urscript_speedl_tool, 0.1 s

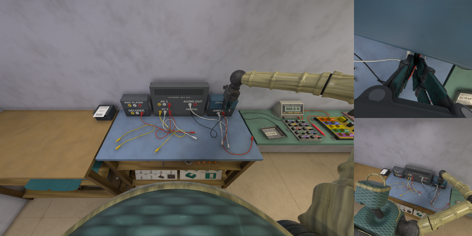R 346 552 638, 0 100 5, 100 0 0, 11. Base. Head 0 46. Camera 683, 0 72 70, 100 0 0

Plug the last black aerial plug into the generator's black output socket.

speedl(in_tool([0.000, 0.000, 0.000, 0.00, 0.00, 0.00]), a=5)
rq_move(255)
set_base([0.000, 0.000, 0.00])
set_head([0.00, 0.00])
